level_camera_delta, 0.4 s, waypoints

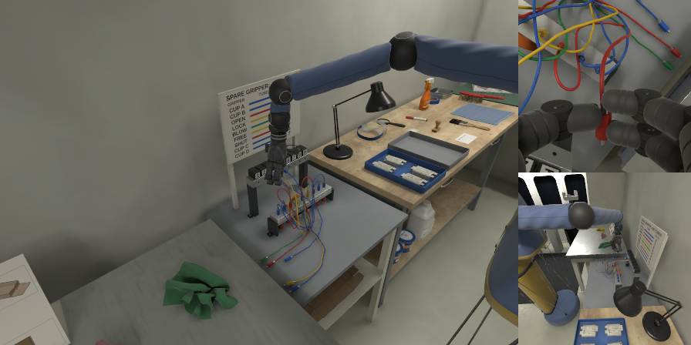R 23 689 990, -8 99 -10, -34 -12 -93, 1, tips 0 -14 159, 15 7 161, -15 13 161. Base. Camera 941, -4 54 84, 100 7 0

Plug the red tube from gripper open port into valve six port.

R584506610493551501499t500513492i500488493m500488494 B500500500
